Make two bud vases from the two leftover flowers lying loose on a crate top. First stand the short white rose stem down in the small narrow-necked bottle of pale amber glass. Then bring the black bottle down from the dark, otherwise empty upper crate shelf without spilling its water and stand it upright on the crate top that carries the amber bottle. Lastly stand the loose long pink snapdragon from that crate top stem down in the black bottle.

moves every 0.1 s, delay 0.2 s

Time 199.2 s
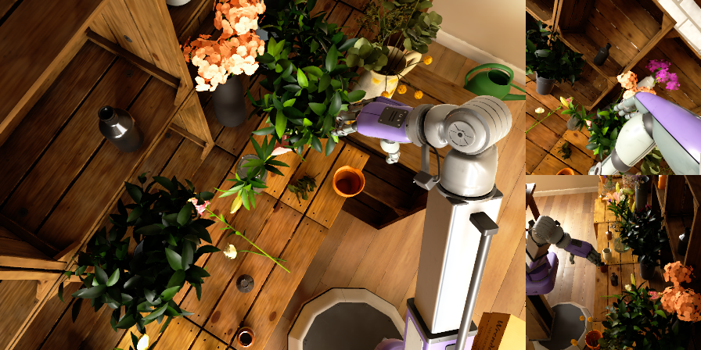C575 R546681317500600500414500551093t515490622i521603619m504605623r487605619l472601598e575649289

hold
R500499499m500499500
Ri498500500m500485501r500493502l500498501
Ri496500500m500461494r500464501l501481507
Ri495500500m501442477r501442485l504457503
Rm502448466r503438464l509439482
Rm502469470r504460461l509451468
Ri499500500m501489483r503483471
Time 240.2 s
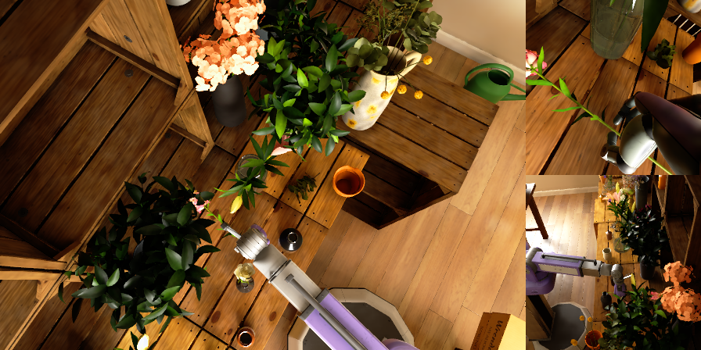C575 R484830285458585469555551566002t518533604i518563605m506536587r491531578l481532570e510773262

R500507498
R500504499
hold
hold
hold
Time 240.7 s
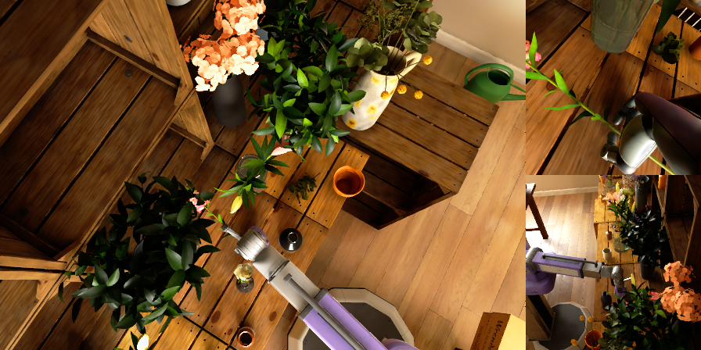C575 R483835284458585469555551566002t518533604i518563605m506536587r491531578l481532570e510777262

Rt500503500i501497499
R501499500t500505500i501495499
hold
Ri500496499
R501499500t500502500i500496499
Ri501496499
Rt500502500i501496499
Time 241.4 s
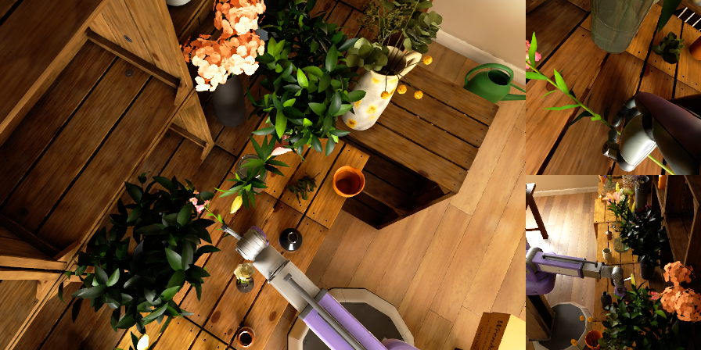C575 R483835284458585469555551566000t518537604i519558604m506536587r491531578l481532570e510777262

Rt500506496i501493496m500500498r500500498l501500499
Rt502515490i503487490m500498496r500499496l502499496
Rt503521483i504482484m500498496
Rt503518486i504485487m500498496r500499496l502499496
Rt503520485i504483485m500498496r500499496l502499496
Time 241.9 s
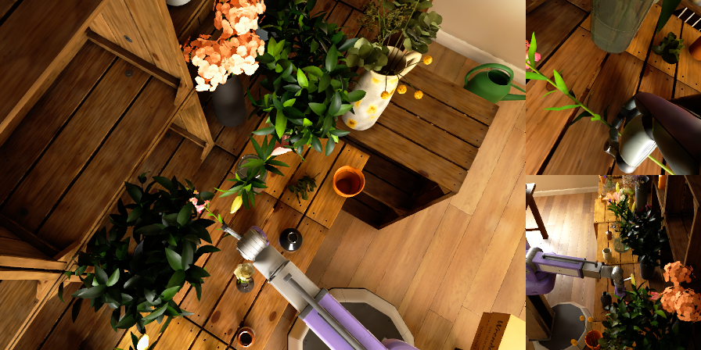C575 R483835284458585469555551566000t518540603i520553602m506535584r492531576l482531568e510777262

Rt503521485i504482485m500499496r500499496
Rm500499496r500499496l501499496
Ri504482484m501499496r500499496l501500497
Rm501499496r500499496l500500497
Rm500499496r500499496l500500498
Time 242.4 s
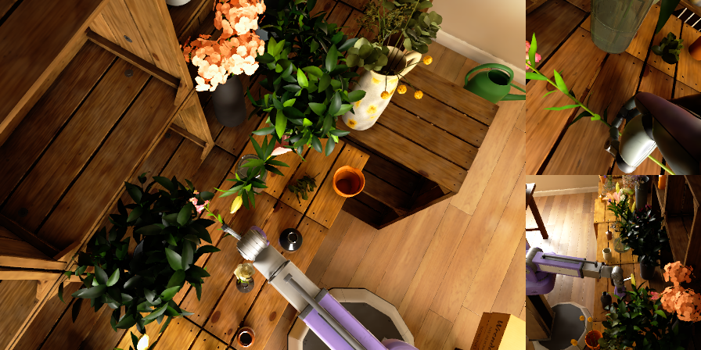C575 R483835284458585469555551566000t518541603i520553603m506533578r492529571l484530562e510777262

Rm500499496r500499496l500500498
hold
Rm500500497r500500496l500501499
hold
R501498500
R501496500m500501498r500501497l501501500
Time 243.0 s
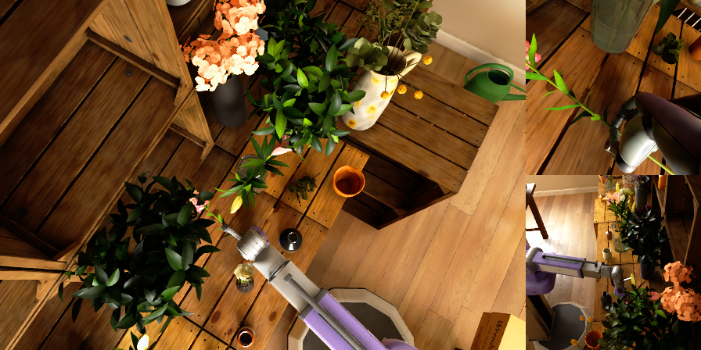C575 R483835284458585469555551566000t518541603i520553603m507532572r492528566l483530558e510777262

R500492500
R500488500
R500486500
R501484500
R501484500
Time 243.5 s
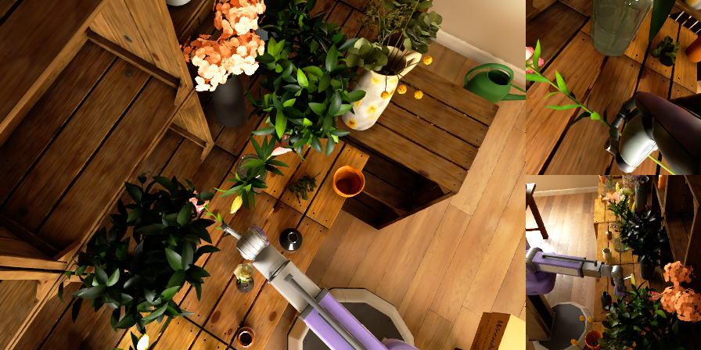C575 R483832284458585469555551566000t518541603i520553603m507533570r492529564l483531556e510774262

R501486500
R501491500
hold
hold
hold
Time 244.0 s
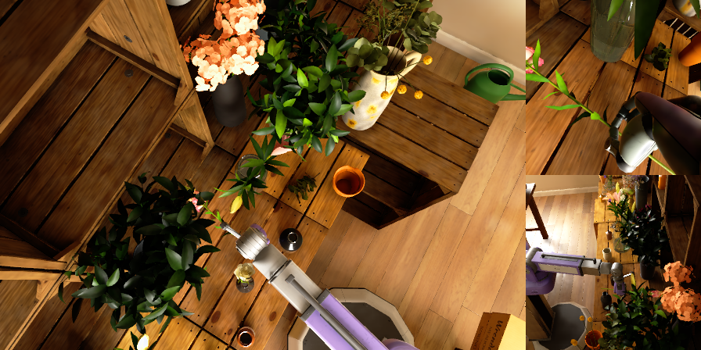C575 R484825284458585469555551566000t518541603i520553603m507533570r492529564l483531556e510769262

R501493499500496500500
R502486498501492500500
R506476496502489501500
R510468495502486502500
R516462494501486503500
R521459494500486503500
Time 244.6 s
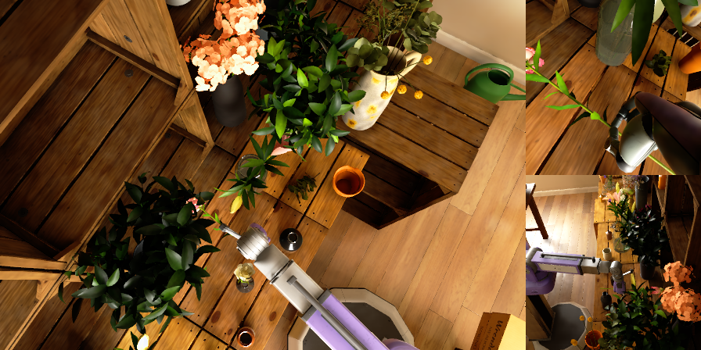C575 R484821284461586466550551571000t518541603i520553603m507533570r492529564l483531556e512764261

R527460495499487504500
R532464496497488504500
R537470497496488505500
R541476499495488505500
R545483500495488506500
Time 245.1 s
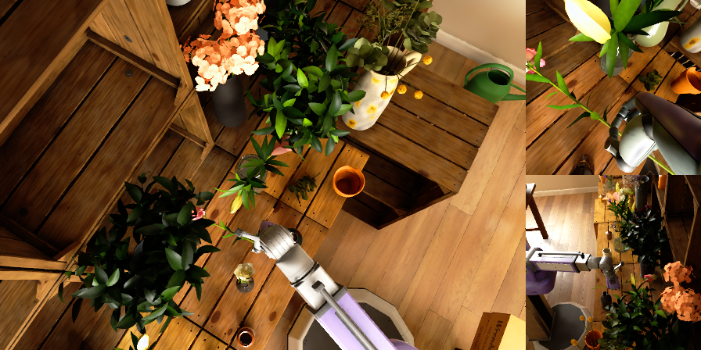C575 R496800281465583457526553581000t518541603i520553603m507533570r492529564l483531556e526749260

R545488501494487508500
R543495501493487509500
R538499502493488510500i505481482
R531501502494489512500
R525500501495490513500
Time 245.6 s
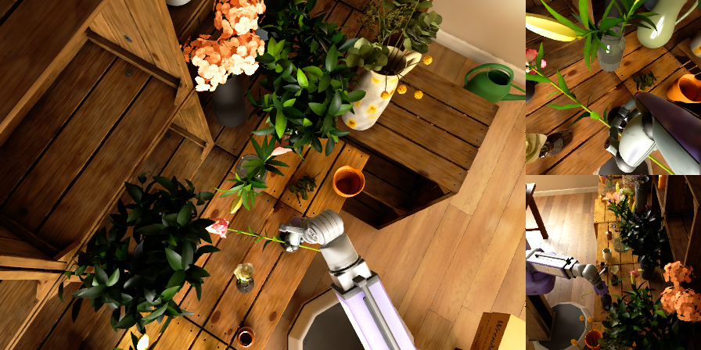C575 R519791280467574442501562578000t518541603i520553603m507533570r492529564l483531556e550744266

R519498501496492514500
R513495501497493515500
R507490501498494516500
R502486500498495516500
R498481500499496516500
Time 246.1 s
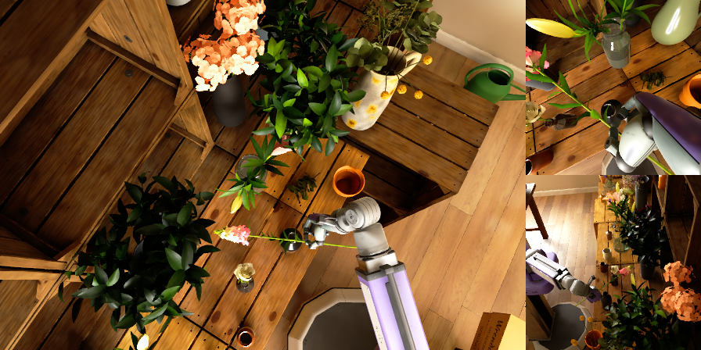C575 R530790281461560430472565571000t518541603i520553603m507533570r492529564l483531556e568749272

R494477499500496517500
R491473498501497517500
R489471498501497517500
R488470498501497518500
R488470498501497518500
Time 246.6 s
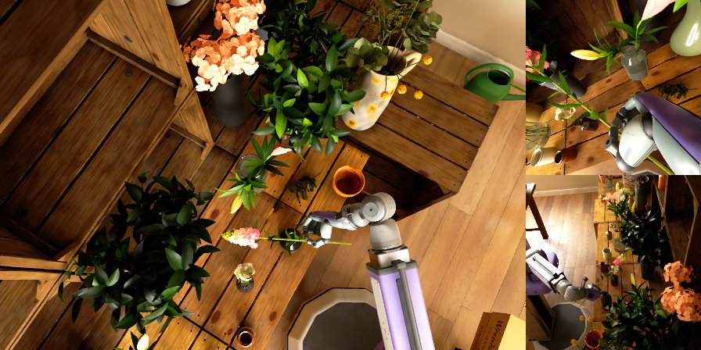C575 R528779280452547426449554567000t518541603i520553603m507533570r492529564l483531556e575749275

R488469498500497518500
R489470498500497517500
R489473499501497517500
R490475499501497518500
R491479500500497518500
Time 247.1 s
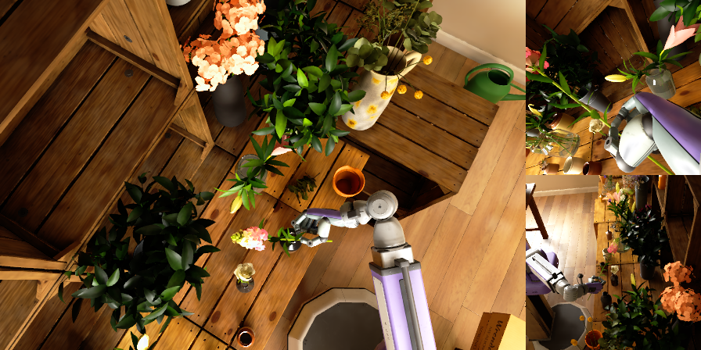C575 R522763279444532423431534564000t518541603i520553603m507533570r492529564l483531556e576747276

R492483501500497518500
R493488501500497517500
R494492500500497516500
R496496500500498513500
R497499500500499510500
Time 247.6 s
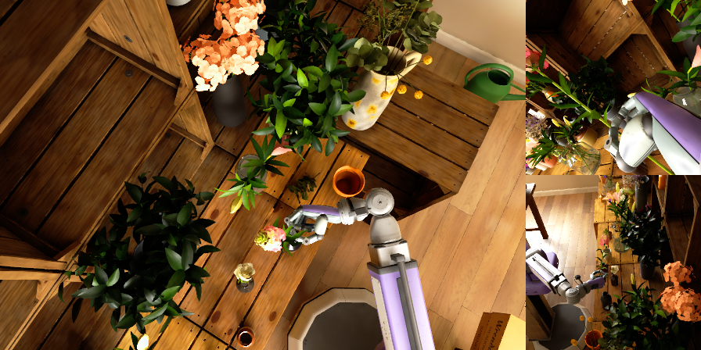C575 R517752279441515420421510560000t518541603i520553603m507533570r492529564l483531556e574751279

hold
R500500499500500502500
hold
hold
R498504500500499501500
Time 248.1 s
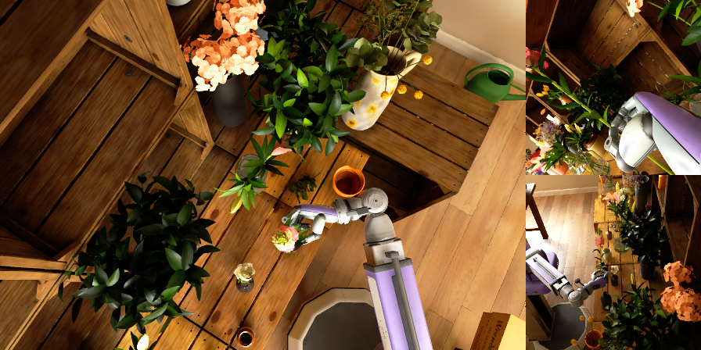C575 R516751279442506419419498558000t518541603i520553603m507533570r492529564l483531556e573756279

R497509500499499502500
R497512500499500502500
R499512501500500502500
R500511501
R501512501
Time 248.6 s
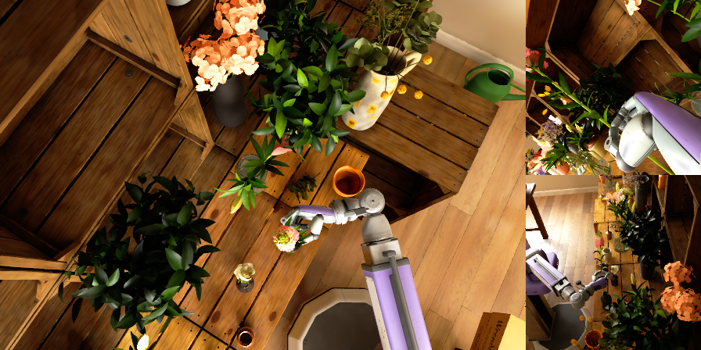C575 R515754279442504419418496558000t518541603i520553603m507533570r492529564l483531556e572760280

R501513501
R502515501
R503519502
R504524503
R504529504
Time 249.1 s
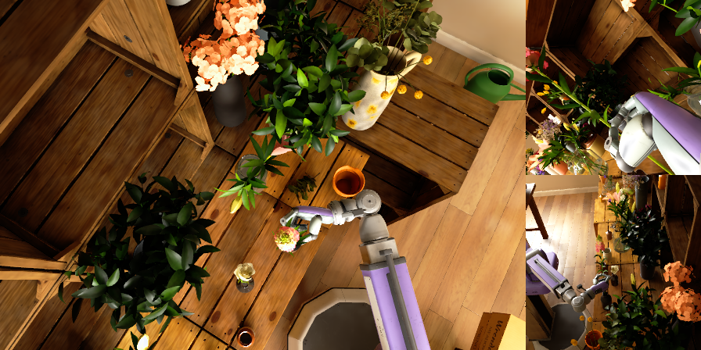C575 R515761280442503419419495558000t518541603i520553603m507533570r492529564l483531556e572766280

R504531505
R505532505
R505531505
R505529504
R504526503
